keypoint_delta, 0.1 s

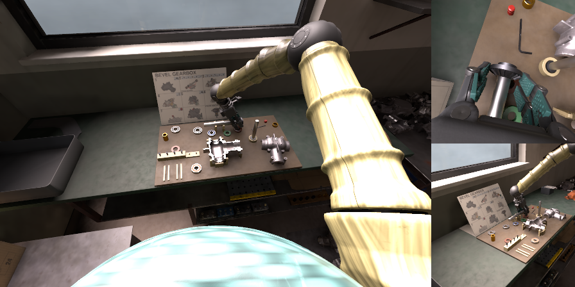R 124 682 763, 47 88 6, 15 -1 -99, 59. Base. Head -2 49. Camera 739, 0 75 66, 100 0 0

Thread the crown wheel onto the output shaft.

R490503498506496491504497513 B500500500
